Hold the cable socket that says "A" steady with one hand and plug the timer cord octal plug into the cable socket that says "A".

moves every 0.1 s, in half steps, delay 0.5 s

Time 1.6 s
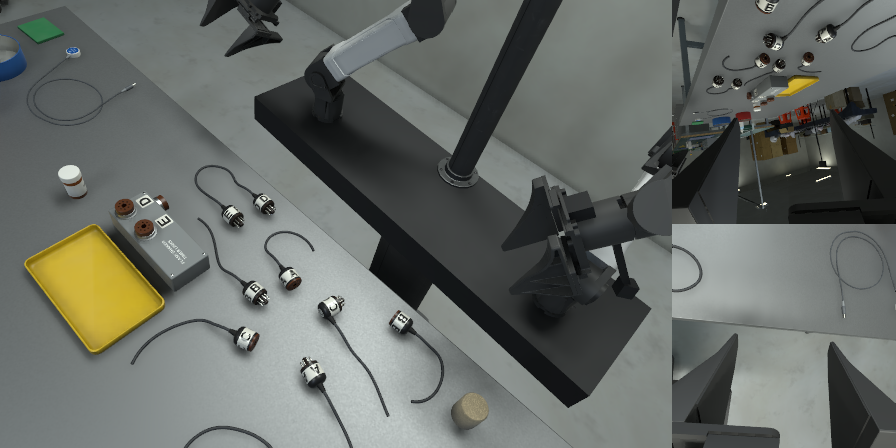C552 R459636449448584483431471567075 L577635332424565504488492401075

hold
R494496492506486503500 L499498501508494497500
R486490477514464511500 L496494501521486493500
R483486458523442514500 L490490501534478488500
R483484438530420521500 L482482499544470484500
R484480425534406525500 L473472496548466483500
R487482419536398529500 L469466495551462483500
R492488417536392532500 L465466493552460481500
R495492417536390532500 L460470492554458480500
R498496417533388535500 L458476492554456477500
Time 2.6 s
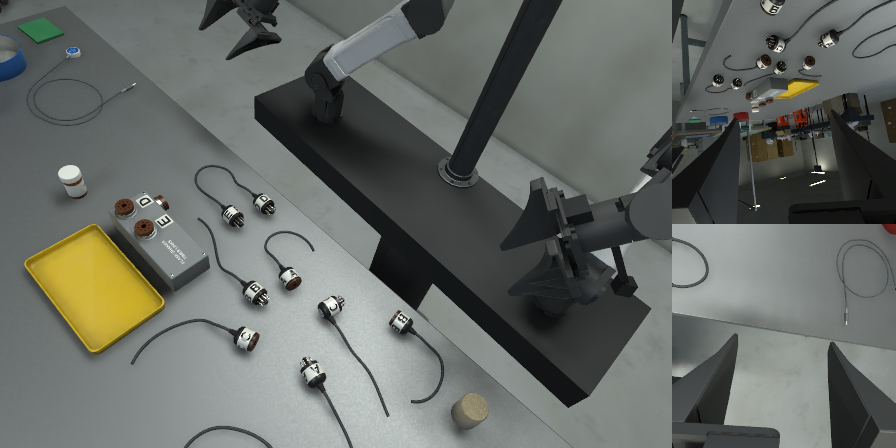C552 R459637445451584479422468554075 L576635331427568506493502400075

R499500418531386537500 L455480489552456476500
R502502418530386538500 L450486485551454474500
R505506421529386539500 L449488481549454473500
R506506422526386542500 L445490479549452473500
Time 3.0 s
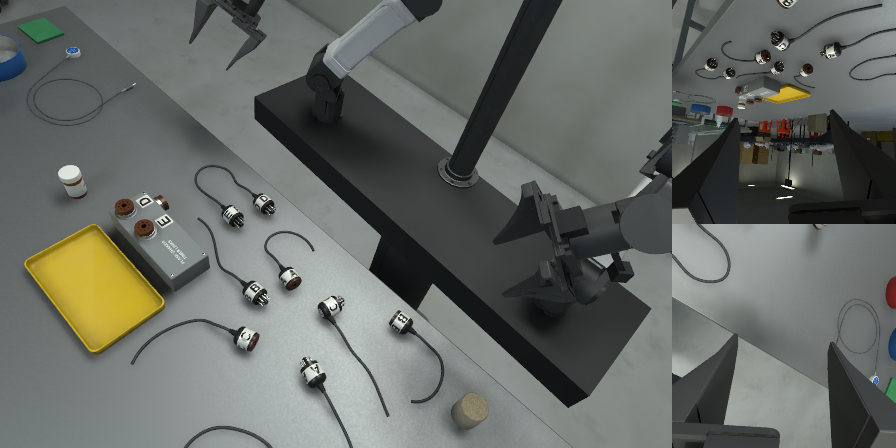C552 R458637435455584470411457513075 L572631330431571510508522403075

R504506425523386542497 L440494478546452473497
R504508425522386544500 L436498476546452473500
R505508424517386545500 L432504478545452471497
R508512424516386547500 L429504475545452471500
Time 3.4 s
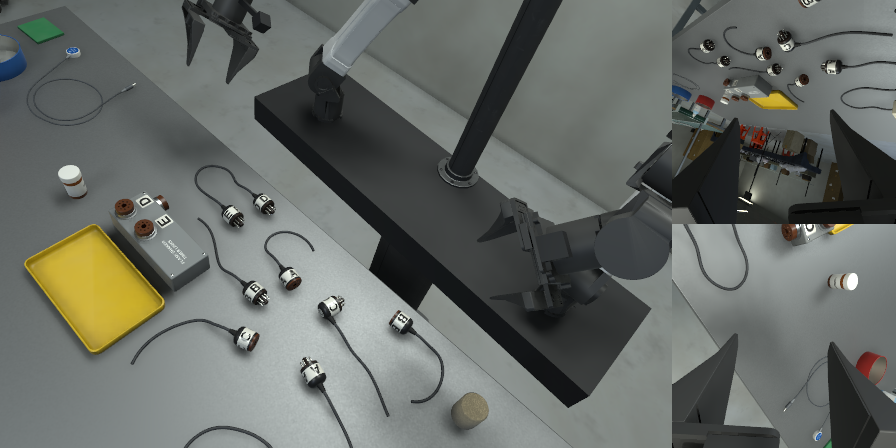C552 R460639424463584462421450466075 L565630328436576516527541413075

R511514424513386547497 L428506474544452470500
R514516424510386547500 L426508472541450470500
R514518424509386548500 L426514472541450470497
R513520421506386548500 L428520474541450467500
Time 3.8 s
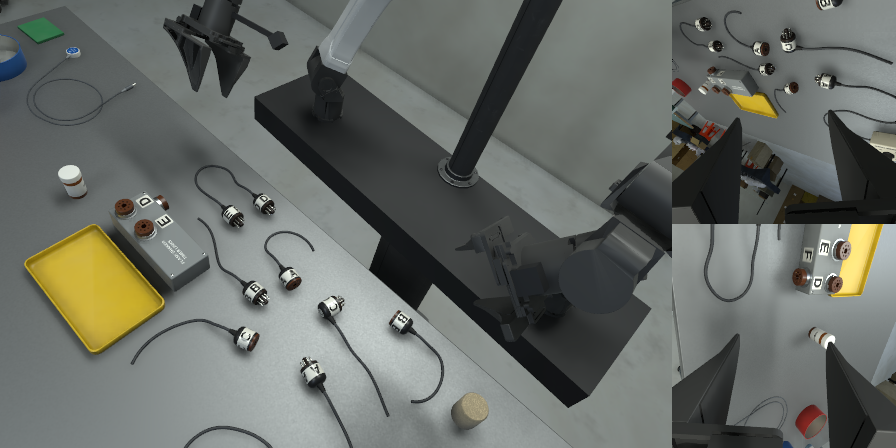C552 R462642415472585455453447430072 L558630325442579521547553429070

R515522419503386548497 L429526472539450466500
R516526415500386548500 L429532469539450466500
R518528411498386548500 L429536469539450463497
R520530408495386548500 L432544469538450461500
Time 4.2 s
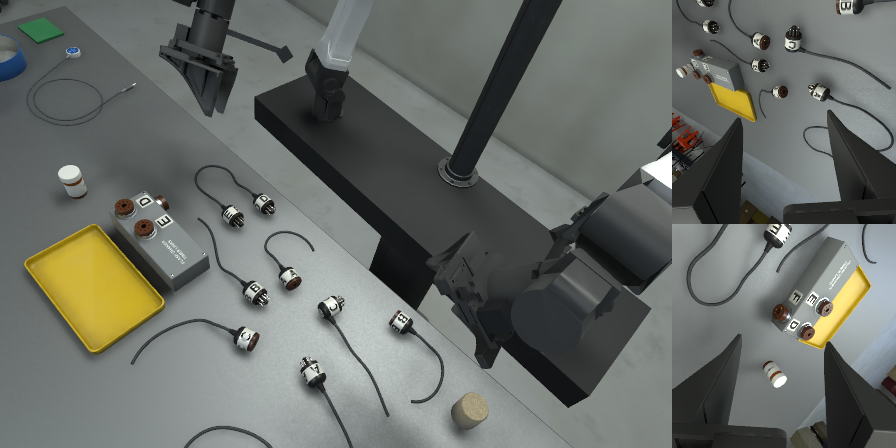C552 R466645405482584449498448414069 L549632321448581525565557450067

R523532405493386547497 L435550469538450461500
R526530402492386548500 L439558468536450460500
R529530399489386548500 L440566467536450460497
R532530399485386547500 L445570462536450460500
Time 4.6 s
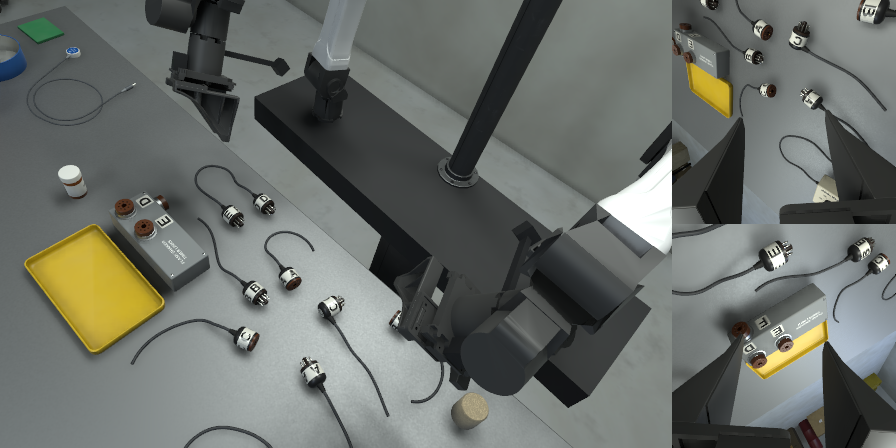C552 R471650394495584446551456426066 L538636317454583531582553477064

R537532399483386545497 L447572457538448461500
R542536398481388543500 L450574454538448461500
R550538395479388541500 L450578454536448460497
R556540398479392538500 L454578455535450462500
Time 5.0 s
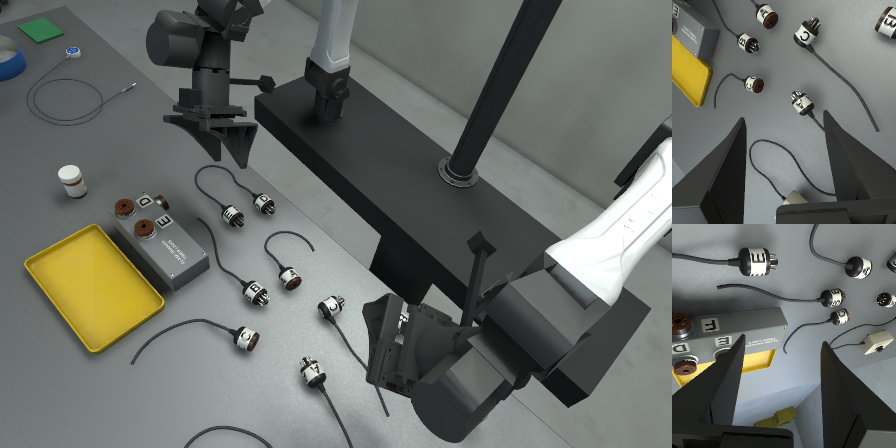C552 R475654385506584447582465454063 L531642313460585535590543498061

R560536402478400534500 L457578458532454464500
R559532409476410530500 L463574464528460469500
R554526416479420524497 L471568469525464472500
R547522426480434520497 L477558475522470477500
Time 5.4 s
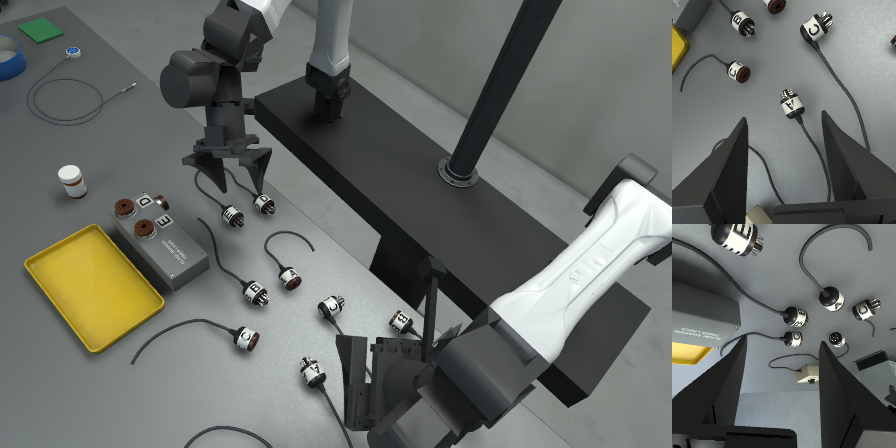C552 R482660374517584449598479498060 L525652308466585541594527521058

R540518436483448514497 L483548478518476481500
R532514447486460511500 L486536483514482486500
R522510460 L487526487511486491500
R514506469490480504500
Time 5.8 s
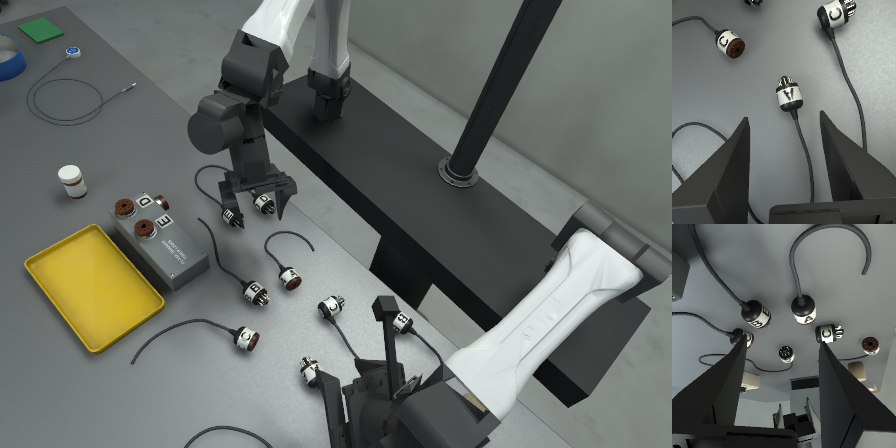C552 R491665364527584453592491538060 L520663303472585545591510539058

hold
hold
hold
R503502480494496500500 L493506496504494499497
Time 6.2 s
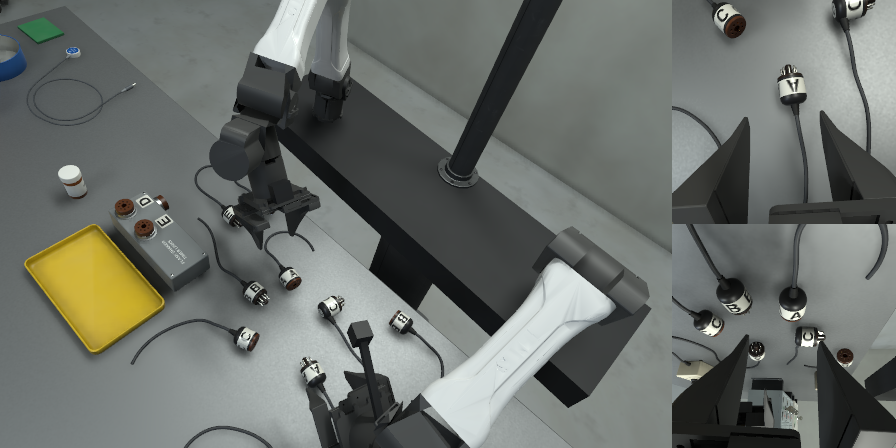C552 R497668359532584456583498556057 L518669301474584547588501547058

R504524482499500501500 L489516500499490499497
R507550482503504503497 L483528506493484499500
R517574480506504503500 L485544524493484496500
R524592481509502503500 L490560541496488490500
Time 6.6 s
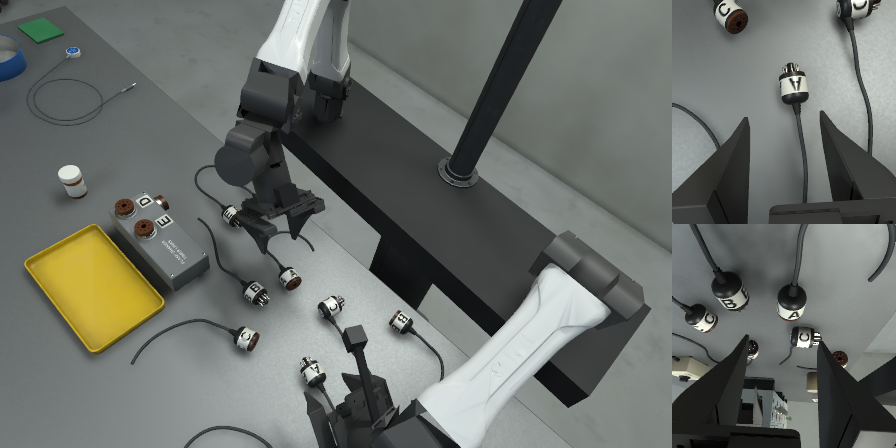C552 R497668358532584456581500559057 L518669301474584548588500548058

R528594488511502503500 L493564550497492489500
R525584494513500501500 L492560545499498490500
R518562496 L492548531
L496536516499498496500
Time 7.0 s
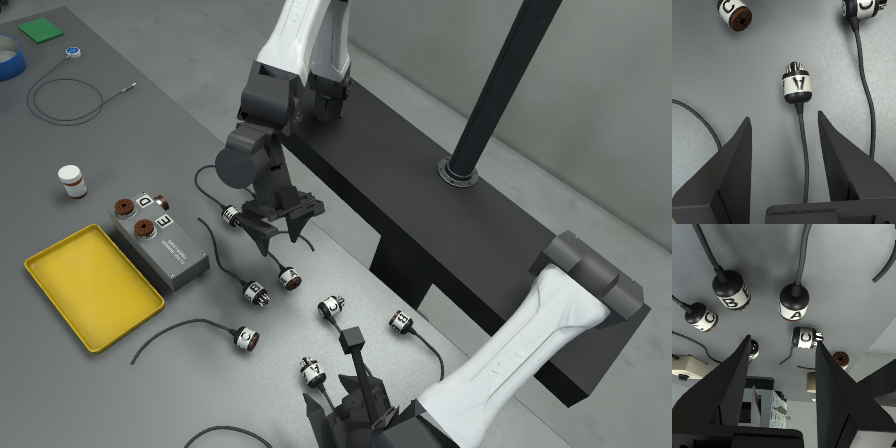C552 R498670356532584456581500559054 L517672301474584547586498552055

R504524496
L501524504
L504522504
hold
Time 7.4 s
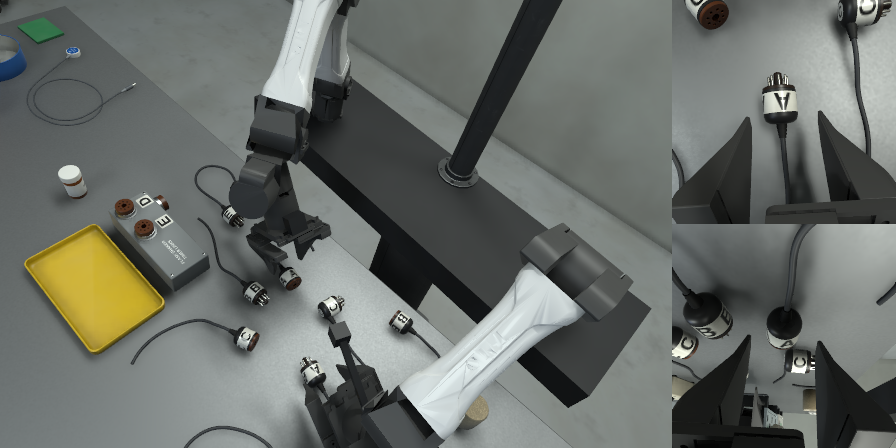C552 R502681355533586461580497560054 L517680309478585548585493553055

R501520501504502501497 L506522506500498494497
R504528496501504501497 L497528511501498499500
R504536487 L489534514501498501500
R505536474497504503500 L487542521503498503500
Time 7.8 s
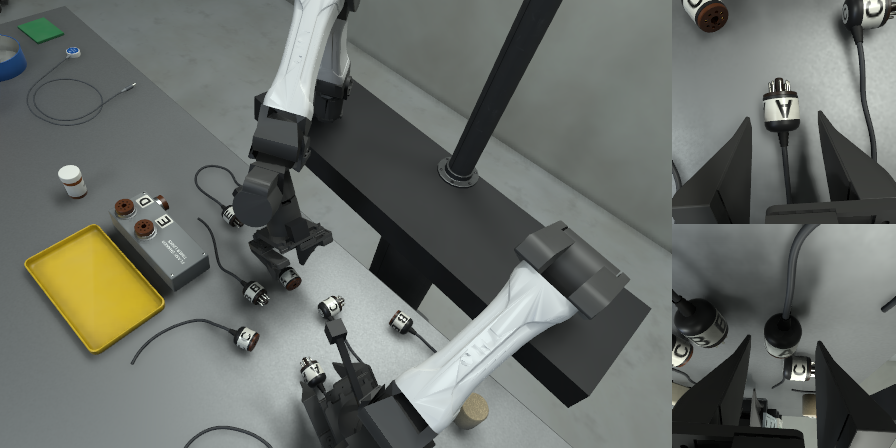C552 R502682354532586460580498560054 L516681309477585547584494553055

R507532465497504503497 L489546528504500501496
R505524466 L493546530
R504516470 L497542528
hold
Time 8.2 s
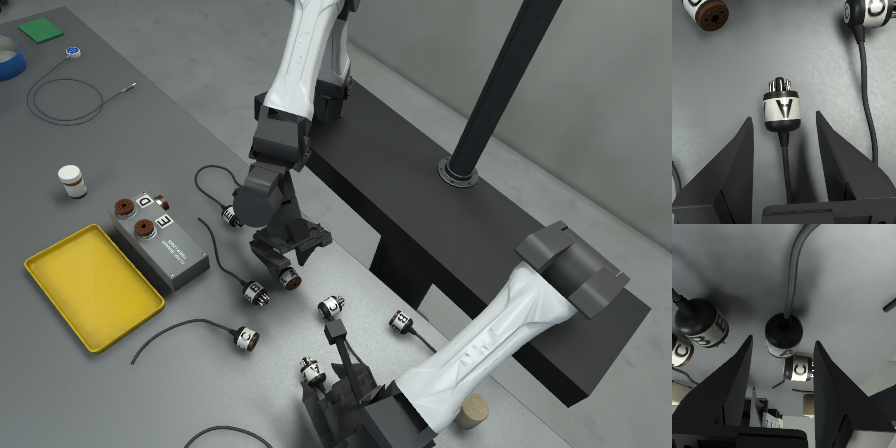C552 R502682354532586460580498559051 L516682309476585547584494554052

hold
hold
R497504483497502503492 L502518513506498497492
hold
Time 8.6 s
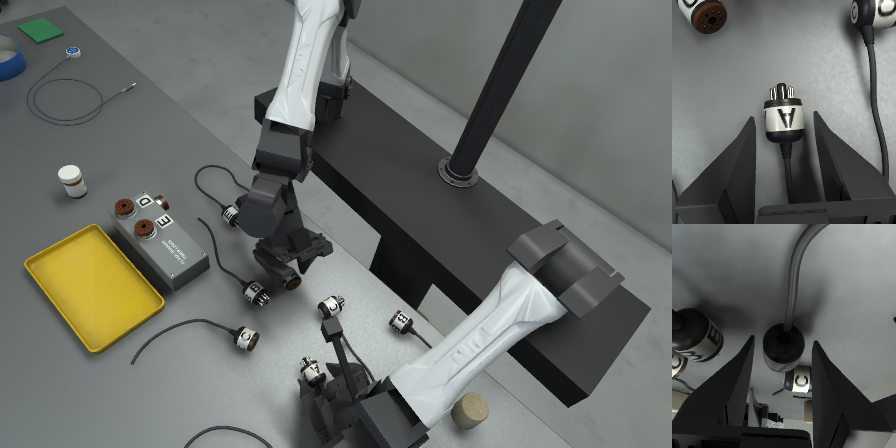C552 R504686352532586460581498559048 L515686311475585546584495553048

hold
hold
R497504486497502503460 L504516516506500497460
hold
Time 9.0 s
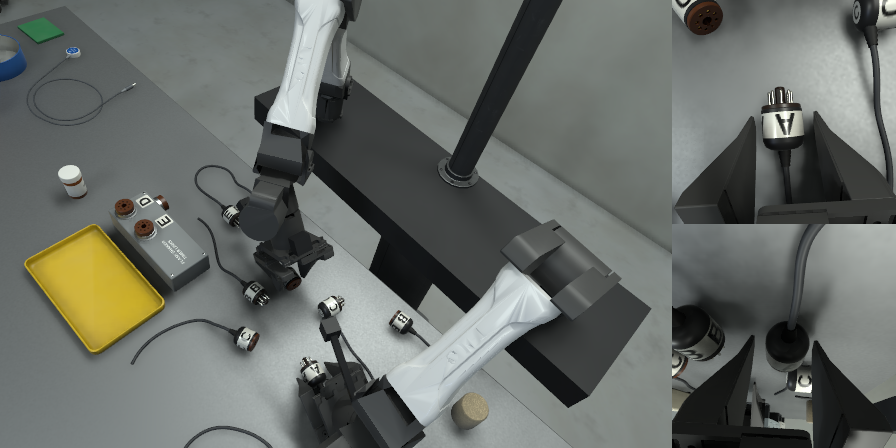C552 R504686351531586459581499559044 L514687312475585546584496554046

hold
hold
hold
L506516514
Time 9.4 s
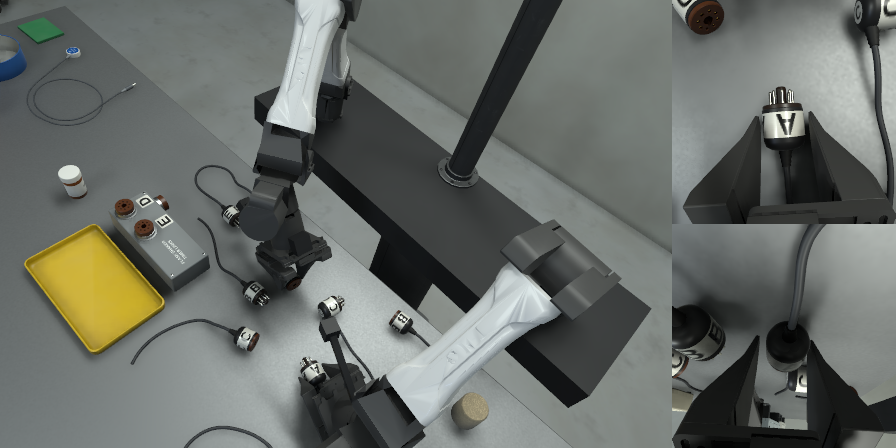C552 R503686351531586459581499559031 L514687312475585546584496554031

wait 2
R506478489499502496500 L493476516510496501500
R514450489499504493500 L485438519514494506500
R522418477493504490500 L473402530524490510500
R531388463484506487500 L465374544533488515500
R541366447473504487500 L467360560540488517500
R549356436463502486500 L471360572544488518500
R549366439463500486500 L477376575545490517500
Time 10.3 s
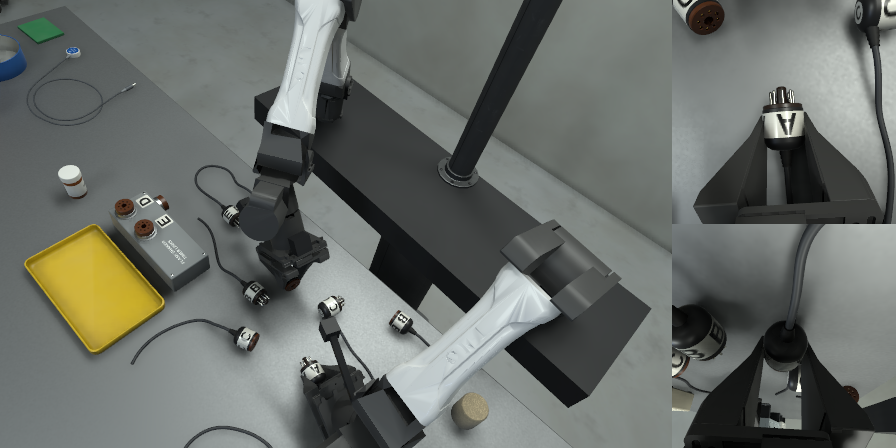C552 R503686350531586459581499558031 L514686312474585546584496554031

R545386452469500486500 L485398572544490512500
R536410466479500487500 L493420564538494507500
R528428477 L495434548531494505500
R521440481 L493442533
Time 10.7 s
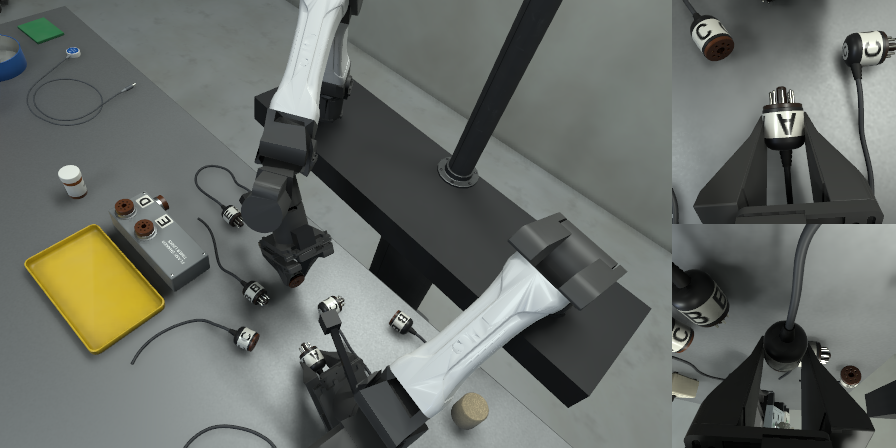C552 R506675347533582454582500557031 L512676317470578555582492557031

R515448484 L495448523
hold
hold
R510462490
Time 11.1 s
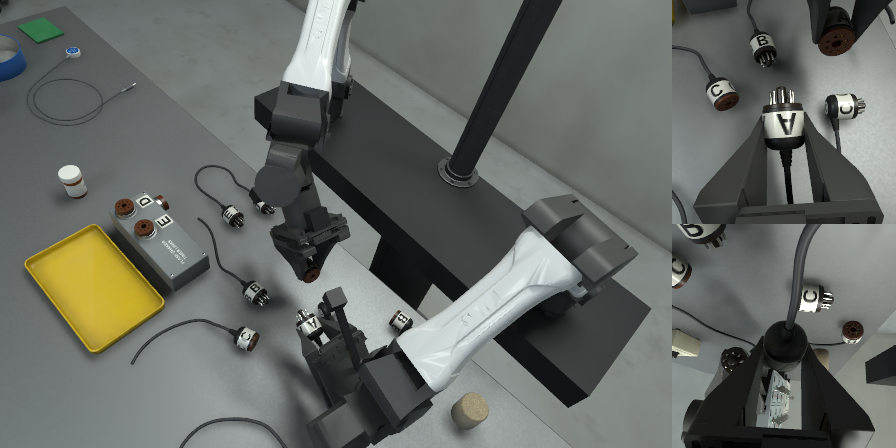C552 R511666343536577447582501557031 L510667324466568565581486558031

hold
R514466491494500494500 L504476510503502506500
R527482493504510484500 L521482504487514518500
R547498493517520474500 L544488495472526531500
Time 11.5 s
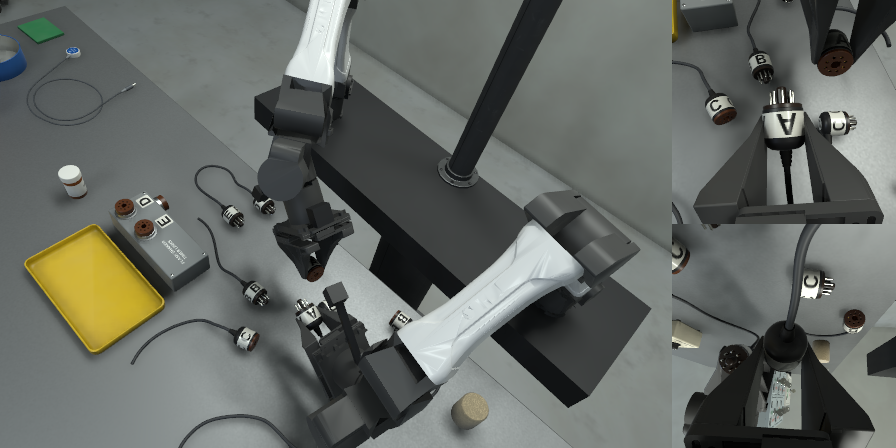C552 R511664342536576446582501557031 L510664326464565567580485558031

R575502487525528463500 L579488488459536544500
R600506481532532456500 L610488479448544553500
R617510478539532452500 L637488469444544554500
R626512483543532450500 L651492466442544553500
R626506486543532453500 L653496476445544547500
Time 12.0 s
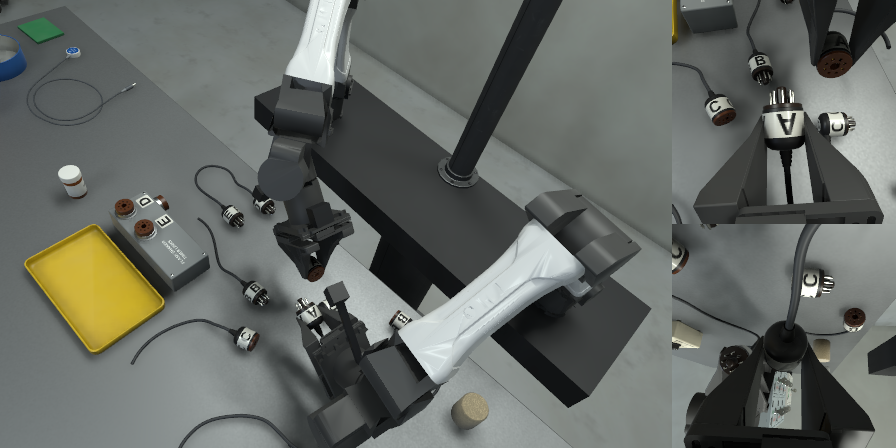C552 R512663342537576446584498555031 L511664326464565567581487557031

R620498489542532454500 L646504489449542540500
R612496489541532459500 L629510498456538533500
R605494491541530461500 L610514502462532527500
R597496489538528464500 L586514501469526520500
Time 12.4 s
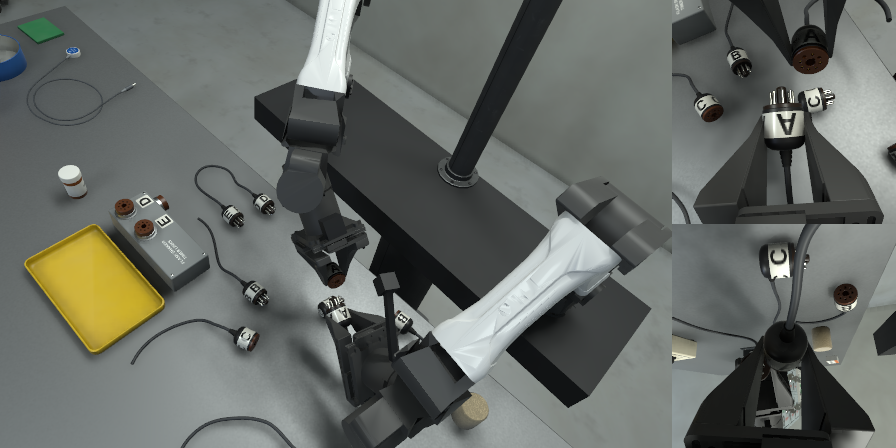C552 R526664339544575451588477542031 L528662323460569560589514543031

R592498489537524469500 L566512501475520517500
R581498492531518474500 L547508498
R571500494525512480500 L531504497
R554500500518508484500 L520502497489506506500
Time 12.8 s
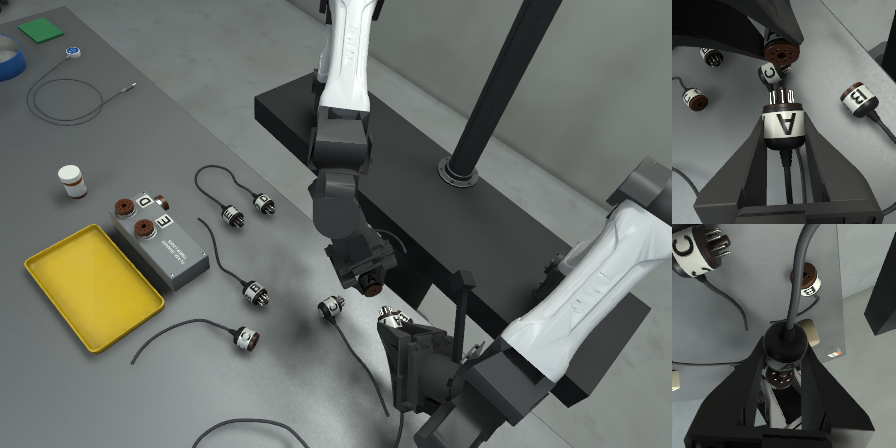C552 R538664337549575456587460530031 L544663323459573555591530529031

R538502501 L514500497
hold
hold
hold
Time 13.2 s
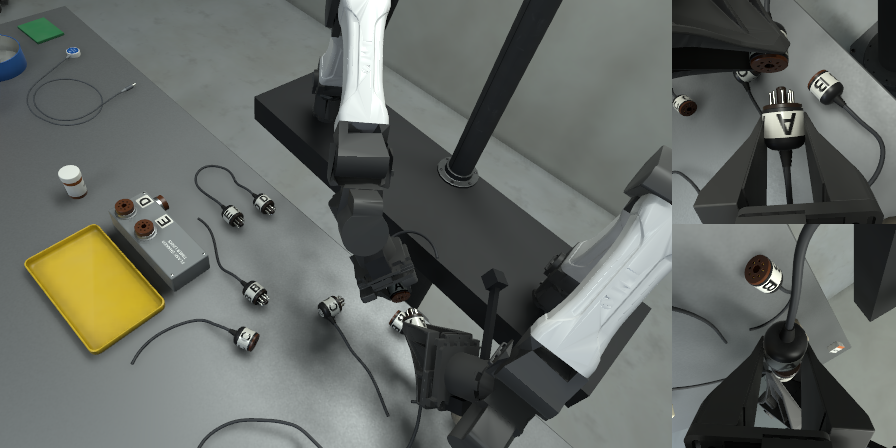C552 R548663335553574460584449517031 L551665323458574552591536521031

hold
L506496503494498500500
L506496508
L504492513
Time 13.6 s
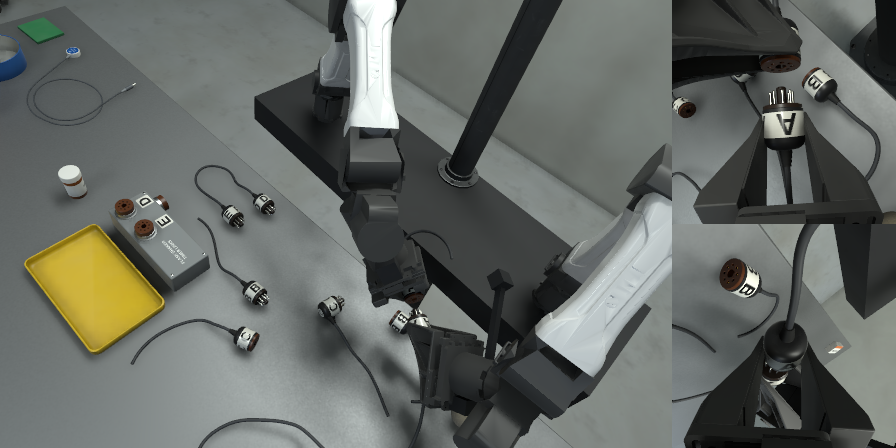C552 R552663335555574461583446514031 L552665324458575552591538519031

L506492514
L504492513496496499500
L503494511496498499500
hold
hold
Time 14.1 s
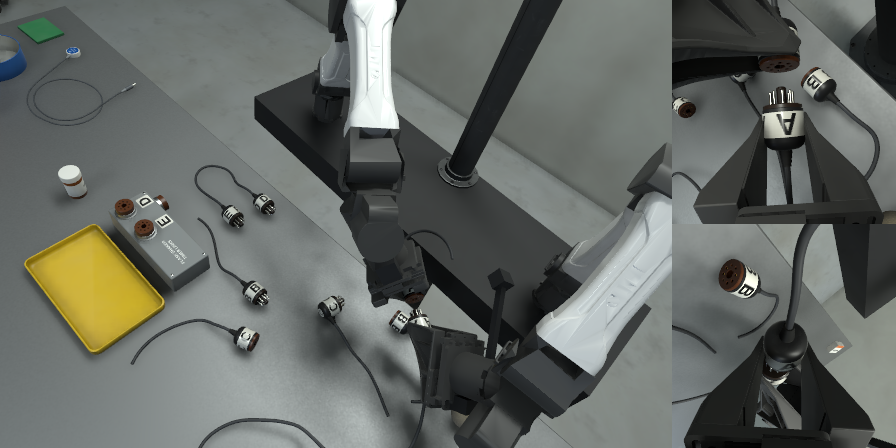C552 R552663335555574461583446513031 L553665324458575551591538518031

L501498504
hold
hold
L501498507
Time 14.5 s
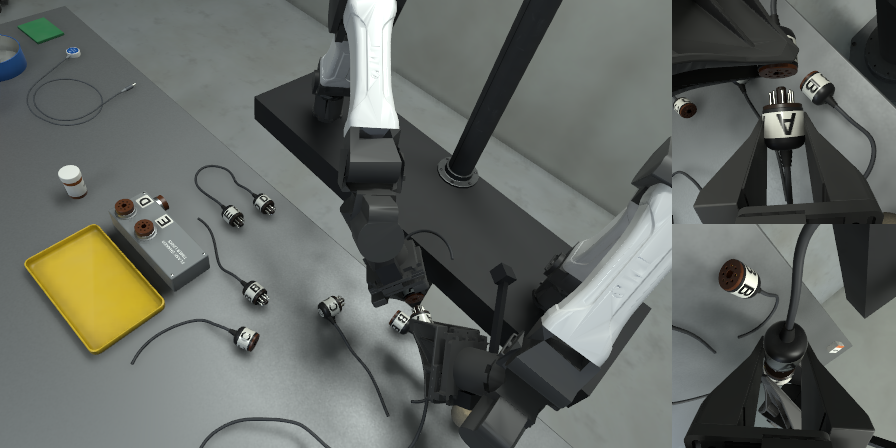C552 R552663335555574461583446513031 L553664325458576550591538519031

L500496511
L500498514497502497500
L499498516
hold
L499500510
L500500508
L499498510497500500500
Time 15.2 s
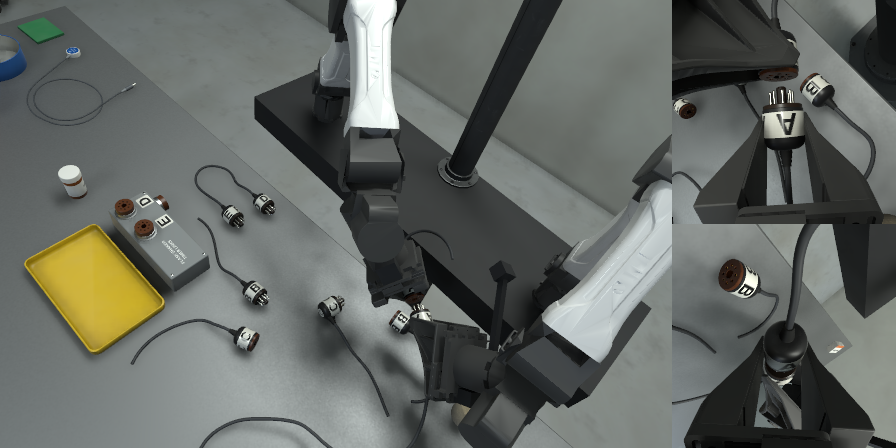C552 R552663335555574461583446513031 L553664326458576550591538519031

L497494514500500503500
L496488518503500506500
L496488518
hold
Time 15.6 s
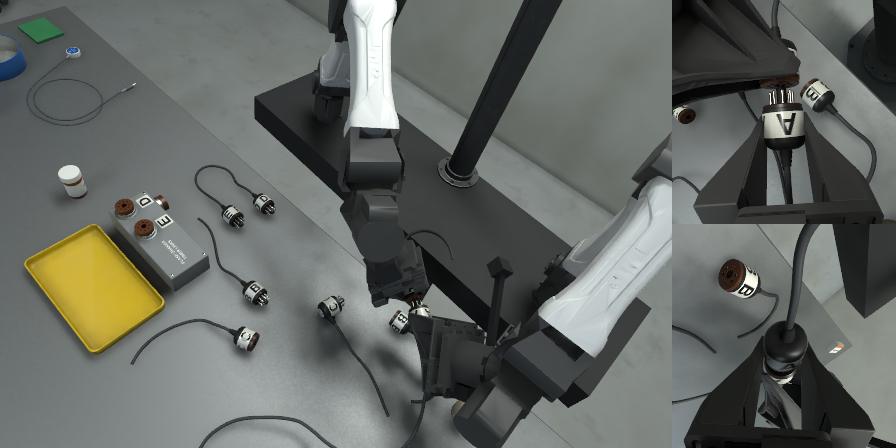C552 R552663335555574461583446513031 L553664327459576550591537518031

hold
hold
R503486475490502499500 L499486535510502501500
R497466449475502500500 L502484558516504498500
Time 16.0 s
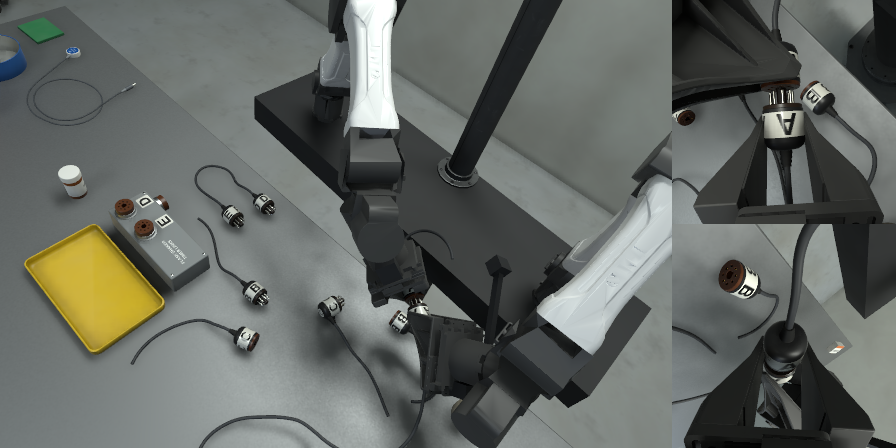C552 R552663335555574462583446513031 L552664328459576550591537518031

R492444417456504502500 L508474578527504496500
R488416376435508503500 L514460595538506493500
R483372326405510505500 L524442616555506490500
R477322275373514507500 L532422638573508485500
